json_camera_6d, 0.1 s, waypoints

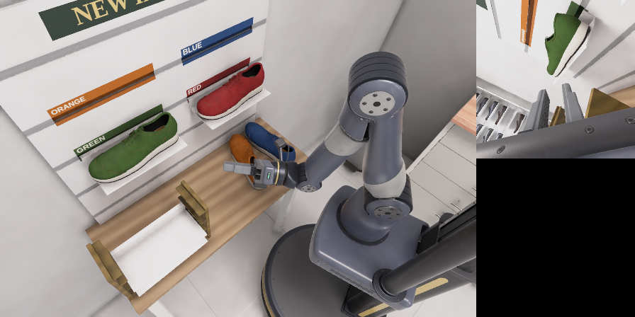R -28 21 819, -99 -13 -3, -1 -16 99, 22. Base. Camera 1006, 4 -58 -81
{"arm": {"position": [-0.028, 0.021, 0.819], "rotation": [0.137, -0.978, -0.158, -0.011, -0.161, 0.987], "gripper": 0.022}, "base": [0.000, 0.000, 0.000]}

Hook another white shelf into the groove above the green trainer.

{"arm": {"position": [-0.047, 0.113, 0.820], "rotation": [0.314, -0.948, 0.043, 0.056, 0.064, 0.996], "gripper": 0.022}, "base": [0.000, 0.000, 0.000]}
